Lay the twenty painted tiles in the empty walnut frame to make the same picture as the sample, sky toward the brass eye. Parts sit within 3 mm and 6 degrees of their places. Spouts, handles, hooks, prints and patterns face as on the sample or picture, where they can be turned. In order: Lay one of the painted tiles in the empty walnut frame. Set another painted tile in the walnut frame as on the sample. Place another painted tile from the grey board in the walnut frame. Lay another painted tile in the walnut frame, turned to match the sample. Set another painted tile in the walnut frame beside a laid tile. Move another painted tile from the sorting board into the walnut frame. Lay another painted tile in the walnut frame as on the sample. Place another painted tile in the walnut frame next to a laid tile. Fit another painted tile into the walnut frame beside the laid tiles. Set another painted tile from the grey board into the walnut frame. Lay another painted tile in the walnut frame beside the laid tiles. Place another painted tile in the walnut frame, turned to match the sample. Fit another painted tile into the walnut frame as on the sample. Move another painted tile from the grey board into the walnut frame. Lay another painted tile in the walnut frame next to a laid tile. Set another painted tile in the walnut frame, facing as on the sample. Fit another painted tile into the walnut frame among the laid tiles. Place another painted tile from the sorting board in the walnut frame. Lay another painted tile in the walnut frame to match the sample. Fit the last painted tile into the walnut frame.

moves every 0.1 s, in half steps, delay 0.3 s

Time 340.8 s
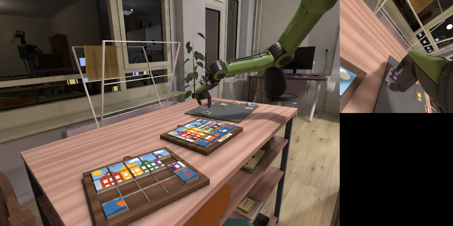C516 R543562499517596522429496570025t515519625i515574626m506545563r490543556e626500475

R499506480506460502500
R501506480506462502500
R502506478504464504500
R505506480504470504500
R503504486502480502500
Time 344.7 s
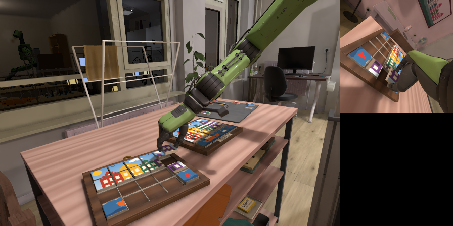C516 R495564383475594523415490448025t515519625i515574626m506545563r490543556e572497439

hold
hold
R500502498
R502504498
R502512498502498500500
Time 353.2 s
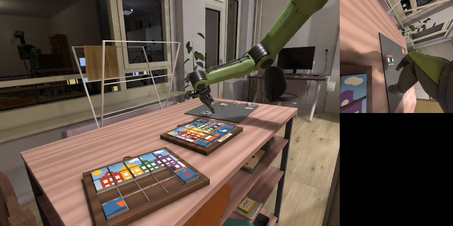C516 R557564495553585506500493600034t515513625i515581626m506544574r490540566e605502466

B500500432
B500500438
B500500446
R500500498 B500500454
B500500462
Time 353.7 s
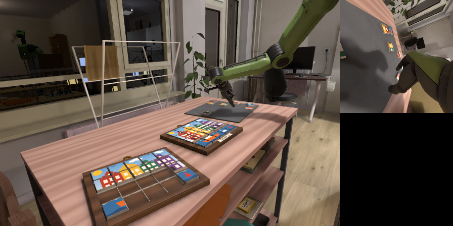C516 R595564518552585490529493596034t515513625i515581626m506544574r490540566e630502476

B500500471
R498498498 B500500481
B500500491
hold
hold
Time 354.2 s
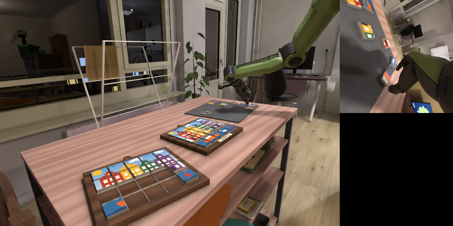C516 R613565524551585483540494591034t515513625i515581626m506544574r490540566e642502478

R500504500498500500500 B500500500
R500510502498502500500
R500522504496504500500
R502532504494504500500
R500538502494502502500
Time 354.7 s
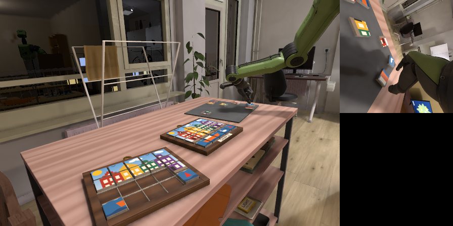C516 R614565524551584482541494591034t515513625i515581626m506544574r490540566e642502478

R500536500496500504500
R500526500498500504500
R502516500500500504500
R500508500
hold
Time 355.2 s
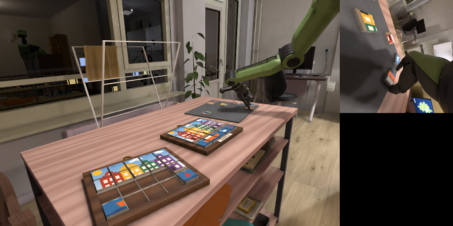C516 R614574524549584477543499590034t515513625i515581626m506544574r490540566e638503476

hold
Rt500504500i500496500
Rt500512500i500488500
Rt501504499i501496499
Rt501509499i501492499m500500498r500501498
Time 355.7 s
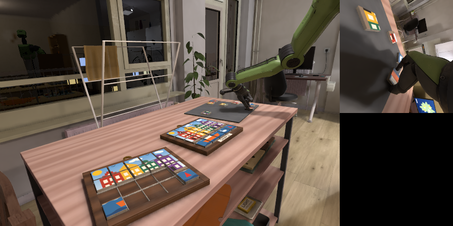C516 R614575524547585478543499590033t514513625i515580626m506544574r490540566e638504476

Rt501510498i501491498m500500497r500500497
Rt501511498i501490498m500500497r500500497
Rt501511498i501490498m500500497r500500497
Rm500500497r500500497
Rm500500497r500500497
Rm500500497r500500497
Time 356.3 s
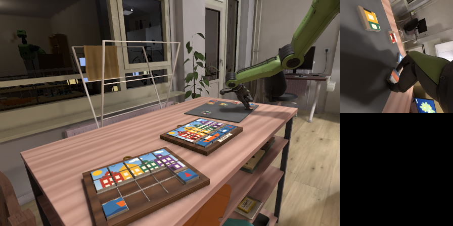C516 R614575524547585478543499590025t515519624i515574625m506544570r490540562e638504476

R500490500500500498500
R500478500502500496500m500500497r500501498
R502464502504496496500
R502454506504492496500
R507460518504484498500m500501498r500501499
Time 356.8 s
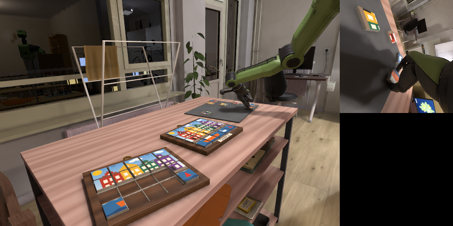C516 R614573525548585478543499590025t515519624i515574625m506544566r490541558e638503476

R510472529504476500500
R511480535504468500500
R509480535504462500500r499501499
R506482534504460502500
R502484530504462502500
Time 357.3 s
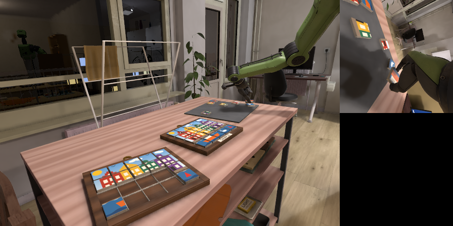C516 R616564532553584493523494597025t515519624i515574625m506545563r490542557e647500480

R498484528504462500500
R496484526504462500500
R494484527504462500500
R494486525502462500500
R490486525502462500500
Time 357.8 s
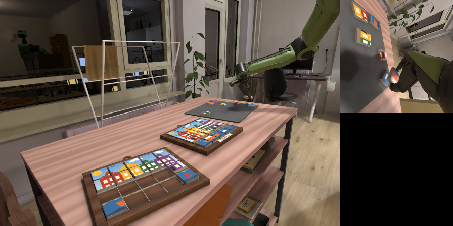C516 R616560540552585512491491599025t515519624i515574625m506545563r489543556e659493485

R488486525502462500500
R486486525502460498500
R484486525502460498500
R482486527502462500500
R480486528500462500500
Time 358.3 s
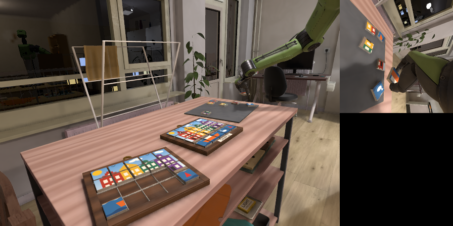C516 R613556547545583532457489590025t515519624i515574625m506545563r489543556e666483491

R478486528500462498500
R478488528500462498500
R478488528498462498500
R478488528498460498500
R480488528498462500500
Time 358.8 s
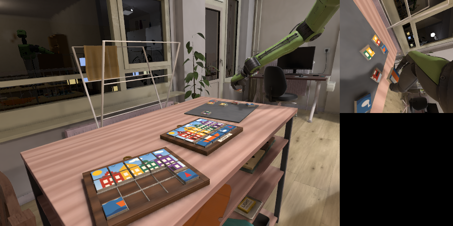C516 R607553555532583546428490569025t515519624i515574625m506545563r489543556e668473496

R482488527496462500500
R484488525496462498500
R488488523496462498500
R493490519496462498500
R499490516494460500500
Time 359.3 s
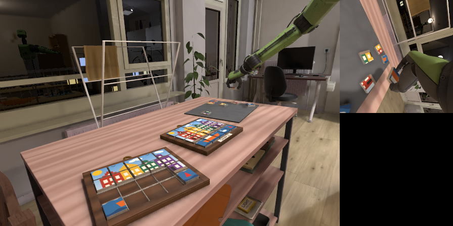C516 R602550563516584552409492540025t515519624i515574625m506545563r489543556e666464501

R505492512494460500500
R511490507496462500500
R518492501496462500500
R524492498494462502500
R531492492494462502500
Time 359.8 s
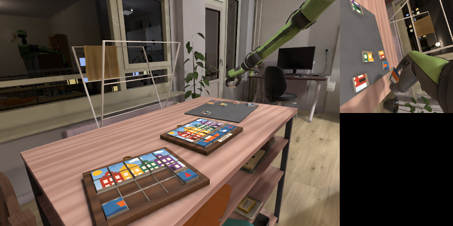C516 R601547567498586551400494505025t515519624i515574625m506545563r489543556e665460502

R539492487496462502500
R547492481496462504500
R554492474494462506500
R560492470496464506500
R560492468496466506500
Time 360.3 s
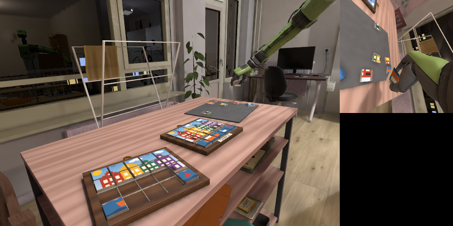C516 R611545564477588542406491468025t515519624i515574625m506545563r489543556e666460502

R548494472496474504500
R533498480498484502500
R515498489
hold
R498498498498500500500
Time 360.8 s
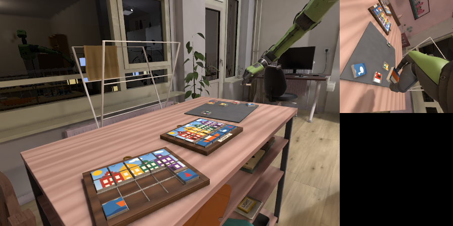C516 R623544557465587533416486448025t515519624i515574625m506545563r489543556e669462501

hold
R500498502500500500500
hold
B500500503
B500500509
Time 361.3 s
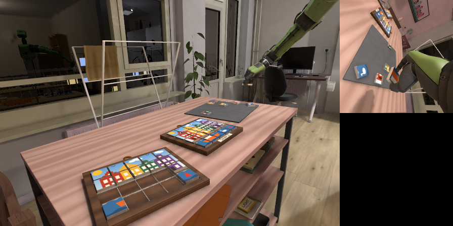C516 R623544557464588532417485447025t515519624i515574625m506545563r489543556e669462500

R498500498 B500500517
B500500525
R496500498 B500500531
B500500537
B500500543
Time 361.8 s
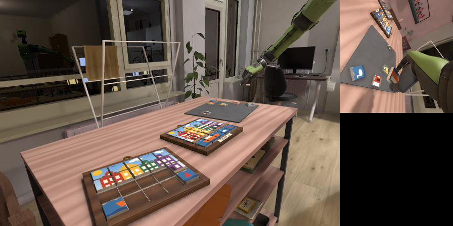C516 R615544555463587531419485443025t515519624i515574625m506545563r489543556e664462501

B500500550
R498498498 B500500555
B500500560
B500500565
B500500569
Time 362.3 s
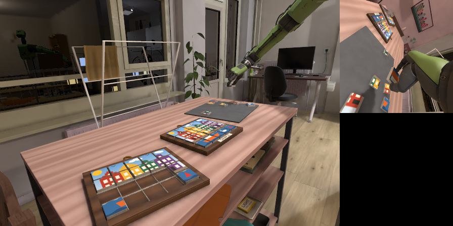C516 R586544546458587524429485431025t515519624i515574625m506545563r489543556e643462501

B500500573
B500500577
B500500580
B500500583
R500498496 B500500585
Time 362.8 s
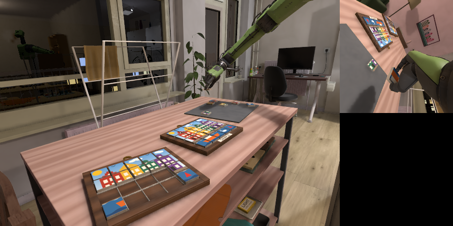C516 R545544524453587513450485415025t515519624i515574625m506545563r489543556e612462494

B500500586
R500500498 B500500587
R500500500500498500500 B500500587
B500500587
B500500586
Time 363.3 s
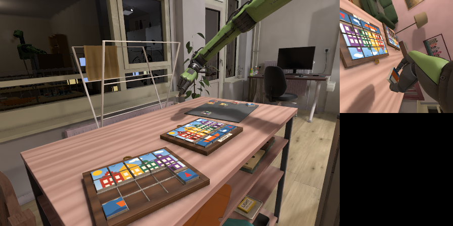C516 R506544483452587498478486403025t515519624i515574625m506545563r489543556e579461476

B500500584
B500500583
B500500580
B500500577
B500500572
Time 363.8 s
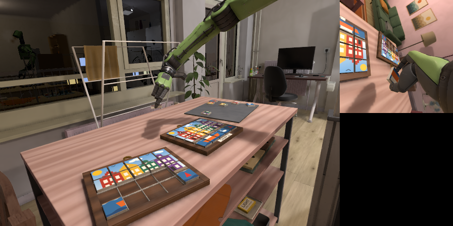C516 R481544432455588483510486402025t515519624i515574625m506545563r489543556e552462448

B500500569
B500500564
B500500559
R502500502 B500500554
B500500549
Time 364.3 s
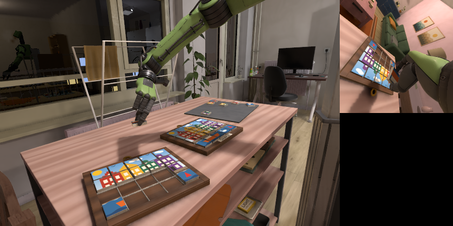C516 R473544384461588471536486408025t515519624i515574625m506545563r489543556e537462419

B500500542
R500498502 B500500535
B500500529
B500500523
R500500502 B500500516
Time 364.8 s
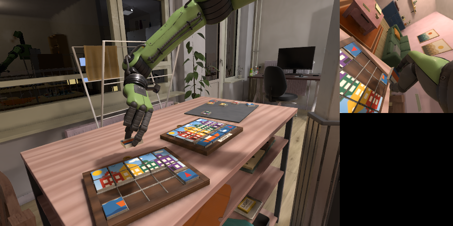C516 R474544354467588465551486415025t515519624i515574625m506545563r489543556e532462398

B500500508
hold
R500498502
hold
hold
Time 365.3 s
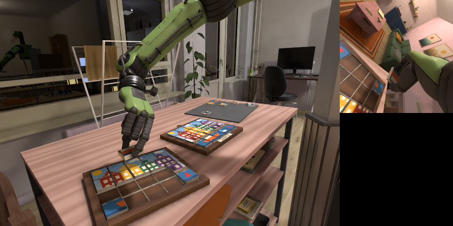C516 R476544345468588464555486418025t515519624i515574625m506545563r489543556e531462392

hold
R500502500
R500514500e500514500
R502532500e500532500
R500546500e500544502
R498554500e502548502
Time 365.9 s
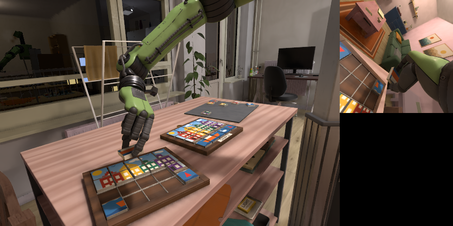C516 R476545345468587463555486418025t515519624i515574625m506545563r489543556e531463392

R498554500e502550502
R498552500e502548502
R500548498e500546500
R500540498e498542498
R498524498e498532496
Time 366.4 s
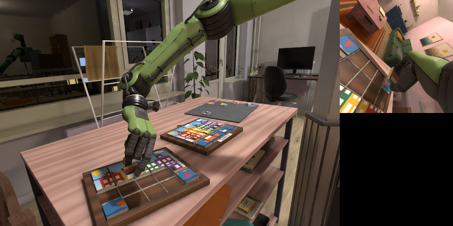C516 R476559346467587464554486417025t515519624i515574625m506545563r489543556e532476393

hold
hold
hold
hold
hold
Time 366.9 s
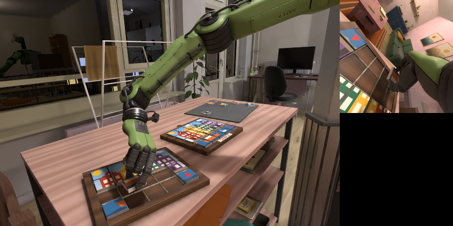C516 R476564345468587463555486418025t515519624i515574625m506545563r489543556e531482392

R502502496500500502500
R503506492502498504500
R507514487502500506500
R507522487503502508500
R505528492501504510500
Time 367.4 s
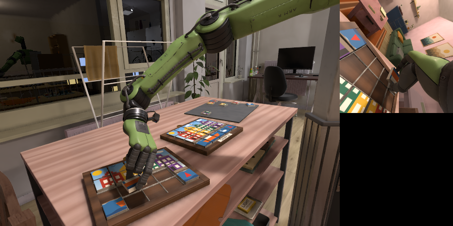C516 R476565344467587464556487418025t515519624i515574625m506545563r489543556e531482392

R502528498501506510500
R502522500500506506500
R502514500500504504500
R500506498500502502500
hold
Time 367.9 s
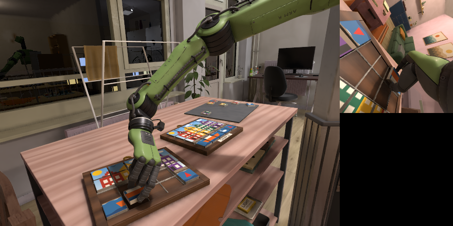C516 R477571343460585466553492416025t515519624i515574625m506545563r489543556e533485394

R500500500
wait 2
Rt501505499i500495499
Rt500501500i500499500
Rt500499500i500501500
Rt500497500i501503500
Rt500496500i500504500
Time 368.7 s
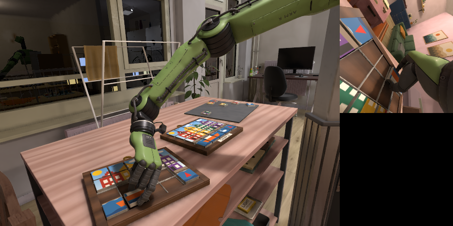C516 R477572343459585467553492415026t515518624i515575625m506545563r489543556e533485394

hold
Rt500497500m500499505r500498504
Ri500501500m500498507r500499505
Ri500501500m500498507r501499505
Rm500500506r501499506
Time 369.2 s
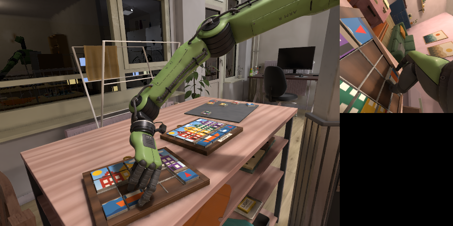C516 R477572343459585467553492415032t515514624i515579625m506545563r489543556e533485394

Rm500501504
Rm500501503r500499503
Rr500500502
hold
hold
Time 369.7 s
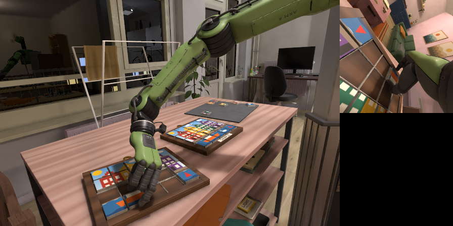C516 R477572343459585467553492415034t515513624i515580625m506543573r490540565e533485394

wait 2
R500492500500498498500
R500480500500496494500
R494466502499494490500
R486454505501496488500
R473456514503506488500
R458462525507518489500
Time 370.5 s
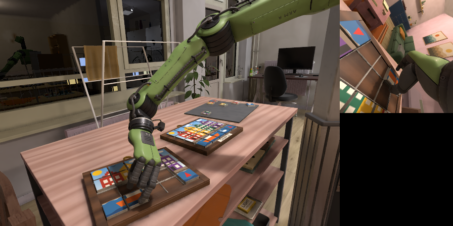C516 R476568343463586465554490417034t515513624i515580625m506544574r490540566e532483393

R450468536509528489500
R447468544509534487500
R452474550509538487500
R456478551509538489500
R462484555509536489500
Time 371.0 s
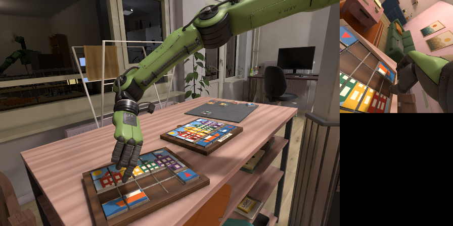C516 R466558351468592477537490408034t515513624i515580625m506544574r490540566e530479390

R468488560507536489500
R475492562507536489500
R478496558505534492500
R485498543506526494500
R492500529504516496500
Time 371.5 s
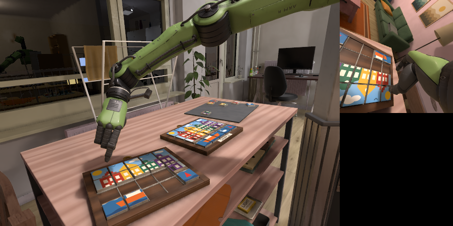C516 R457554366473596494504495400034t515513624i515580625m506544574r490540566e530478390

R497498512
hold
R500500500
hold
hold
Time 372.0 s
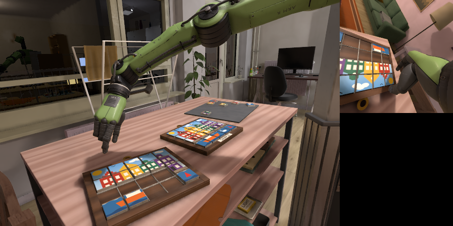C516 R454554374476597500490497401034t515513624i515580625m506544574r490540566e530478391

hold
B500500497
B500500488
B500500473
R500500504 B500500458
R500500506 B500500445
B500500436
R502498504 B500500430
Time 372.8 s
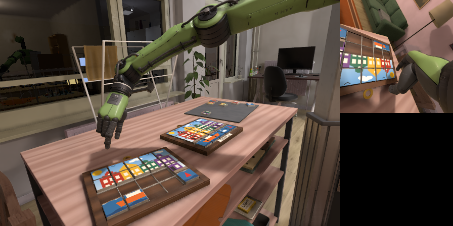C516 R455554391476597502482497402034t515513624i515580625m506544574r490540566e531478400

R502498502500502500500 B500500426
B500500424
B500500425
B500500430
B500500438
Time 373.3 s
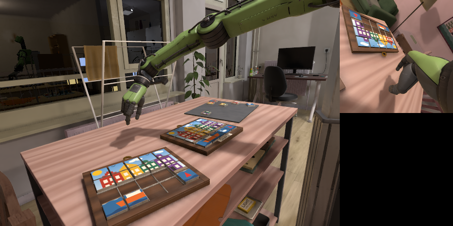C516 R464554438477597508458497409034t515513624i515580625m506544574r490540566e541478431

B500500448
R500500496 B500500459
B500500473
R498498496 B500500487
R498498494500498500500 B496500497
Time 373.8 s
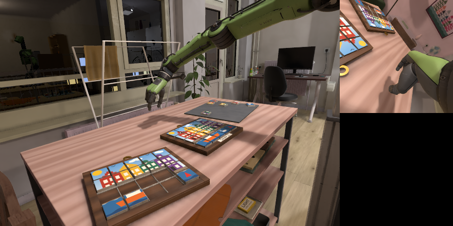C516 R481554478479597512440497420034t515513624i515580625m506544574r490540566e555478454

B489500499
B479500498
B470500496
B461500495
B453500493
